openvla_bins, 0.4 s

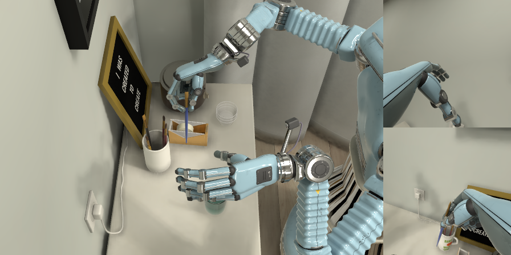R -18 -57 1302, 4 92 40, -100 6 -3, 0, tips 17 75 127, 18 96 127, 7 69 70, -10 64 60, -22 62 53. L 22 81 1034, -78 -16 61, 62 -29 73, 108, tips 16 -23 126, 25 -155 127, 7 -155 127, -11 -156 122, -28 -156 103. Camera 1324, -1 -58 -82

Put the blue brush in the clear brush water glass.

164 184 98 126 126 122 1 129 128 127 128 128 128 128 128 128 128 128 128 128 128 128 128 128 128 128 128 128 255 128 128 128 128 128 128 128 128 128 128 128 128 128 128 128
